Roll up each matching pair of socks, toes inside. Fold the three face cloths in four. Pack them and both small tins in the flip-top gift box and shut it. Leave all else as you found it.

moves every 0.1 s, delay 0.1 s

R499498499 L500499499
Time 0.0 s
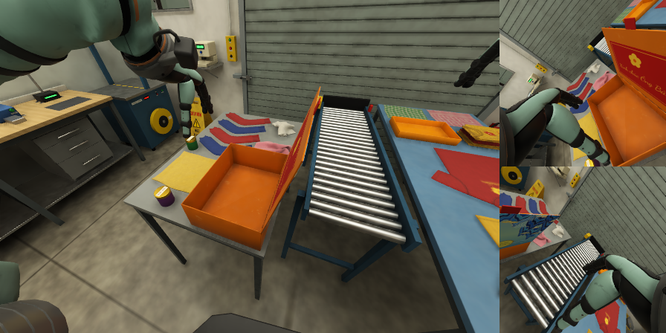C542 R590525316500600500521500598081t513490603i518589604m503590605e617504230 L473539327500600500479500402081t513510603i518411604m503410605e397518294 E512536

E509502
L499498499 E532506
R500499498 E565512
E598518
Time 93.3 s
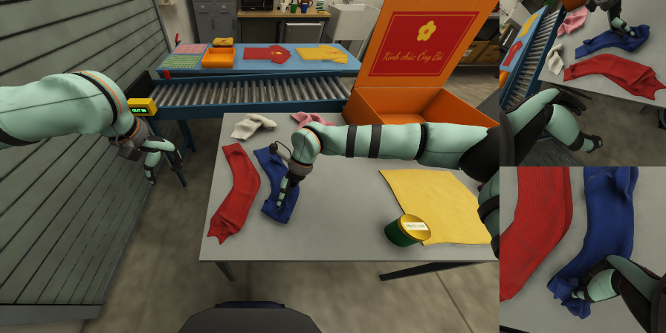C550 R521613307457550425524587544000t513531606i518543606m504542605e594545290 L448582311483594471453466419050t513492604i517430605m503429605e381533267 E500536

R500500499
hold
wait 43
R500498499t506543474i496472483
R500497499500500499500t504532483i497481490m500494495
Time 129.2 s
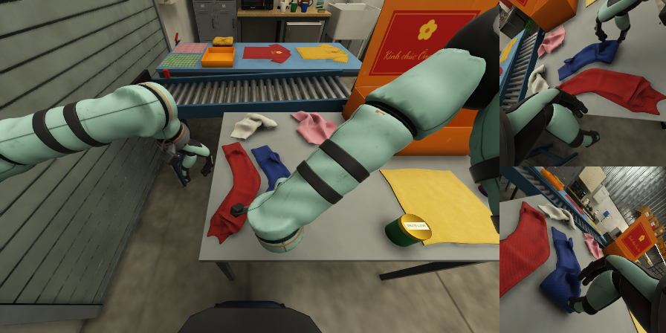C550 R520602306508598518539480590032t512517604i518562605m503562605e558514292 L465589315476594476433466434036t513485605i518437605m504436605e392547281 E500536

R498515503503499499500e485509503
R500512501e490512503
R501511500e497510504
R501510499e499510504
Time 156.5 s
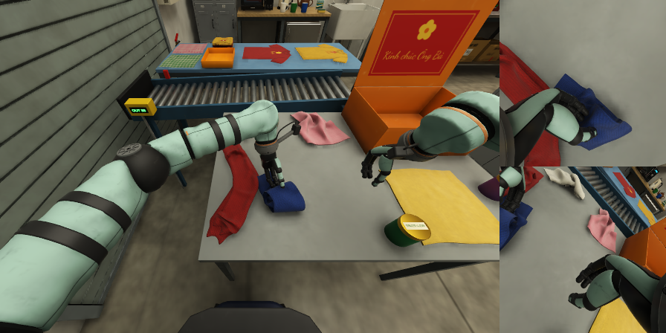C550 R578589313500595469500531595020t513523605i518556605m504556605e624521248 L522606319537552423523415453022t513478604i518443605m503443605e449561298 E500536

Lt500495499
L499498499t500491498i500503499m500502499
Lt500501500i500501500m500500501
Lt500503501m500500501
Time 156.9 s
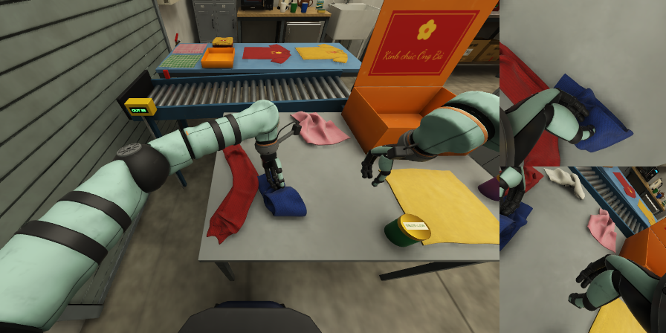C550 R578589313500595469500531595020t513523605i518556605m504556605e624521248 L522606319537552423523415453017t513474604i518444605m503445605e449561298 E500536

hold
hold
L499499499
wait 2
L499498499
hold
L499497500501500501500
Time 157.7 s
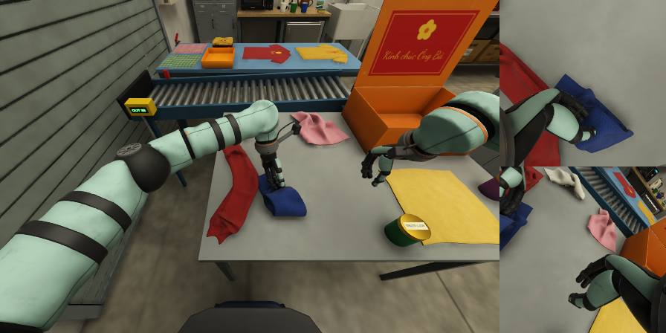C550 R578589313500595469500531595020t513523605i518556605m504556605e624521248 L522606319537552423523415453019t513477605i518445605m503445606e449561298 E500536

L498496503502501501500
L496495505503502501500
L495495506503502501500
L495494507504501502500
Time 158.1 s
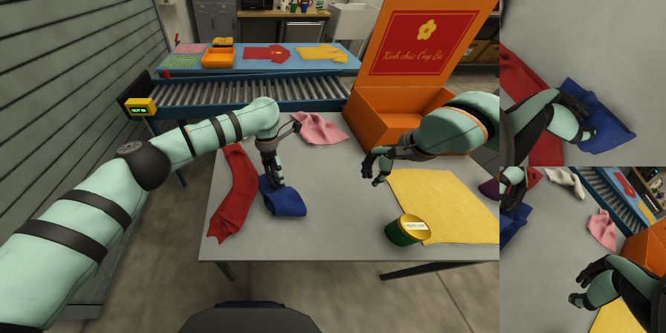C550 R578589313500595469500531595020t513523605i518556605m504556605e624521248 L521605321535555424523417450019t513477605i518445605m503445606e450560298 E500536

L495493507504501502500
L496491505505502502500
L496490504507502503500
L496488504508502503500
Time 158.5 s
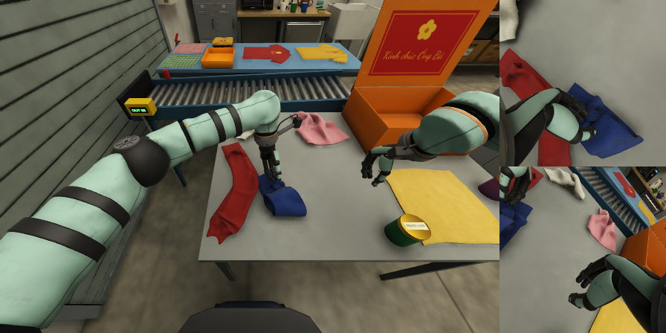C550 R578589313500595469500531595020t513523605i518556605m504556605e624521248 L519603325531562428525421444019t513477605i518445605m503445606e450557298 E500536

L497487504509502503500
L497487503509501504500
L497488502507501503500
L498492501505501502500
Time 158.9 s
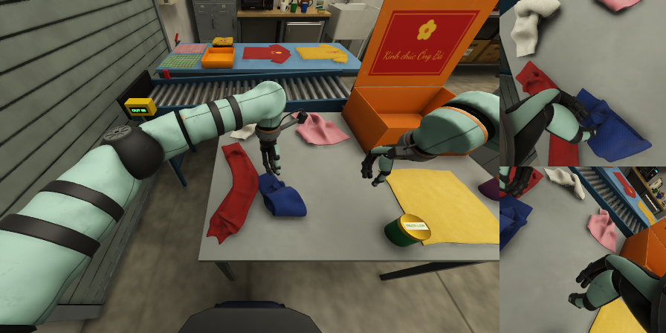C550 R578589313500595469500531595020t513523605i518556605m504556605e624521248 L518599327527571435527430434019t513477605i518445605m503445606e449552299 E500536

L499496500
hold
hold
hold
L501497493503501501500t500506500i500495500m500494499e501503499
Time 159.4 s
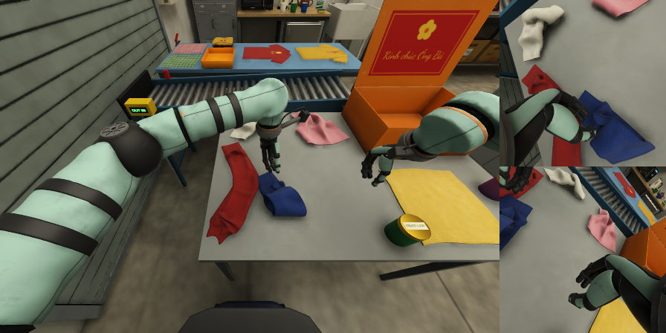C550 R578589313500595469500531595020t513523605i518556605m504556605e624521248 L518597328525574438528433431019t513477605i518445605m503445606e449551299 E500536

L502496488507503502500t500510500i500490500m500490499
L503495484510504502500t500509500
L504495481511504503500m500495500
L505494480512505504500
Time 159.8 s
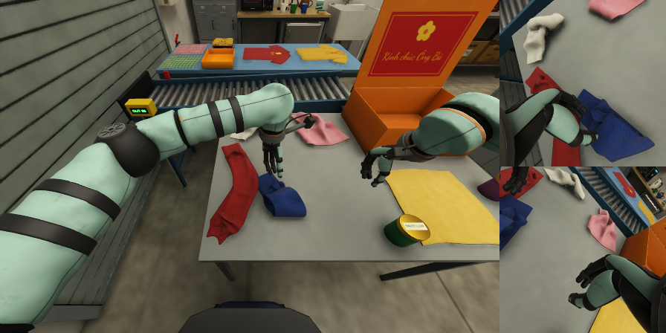C550 R578590313500595469500531595020t513523605i518556605m504556605e624521248 L519597325522579443527439426033t513483605i518438605m503438605e447551299 E500536

L506494479513505504500
L505494478514505504500
L505495478514505504500
L506495479514505504500
